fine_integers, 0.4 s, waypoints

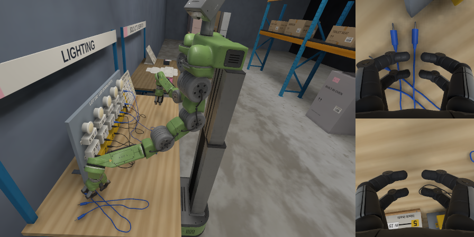R 272 -484 919, 0 0 -100, 18 98 0, 22, tips 18 -19 131, 18 19 131, -18 19 131, -18 -20 131. L 525 326 805, 22 -17 -96, -62 -79 0, 17, tips 18 17 130, 18 -16 130, -18 -16 130, -18 16 129. Base. Camera 180 865 1636, -6 -84 -54, -100 1 10
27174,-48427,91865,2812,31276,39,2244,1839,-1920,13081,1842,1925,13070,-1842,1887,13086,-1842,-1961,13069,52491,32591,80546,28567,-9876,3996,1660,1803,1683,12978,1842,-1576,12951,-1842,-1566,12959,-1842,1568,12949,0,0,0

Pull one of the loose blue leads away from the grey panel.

27164,-48436,91864,2812,31272,32,2234,1839,-1951,13060,1842,1944,13071,-1842,1950,13081,-1842,-1949,13085,52473,32633,78428,28622,-9765,4001,1023,1800,1321,12955,1842,-978,12889,-1842,-1005,12895,-1842,1006,12883,3,9,1
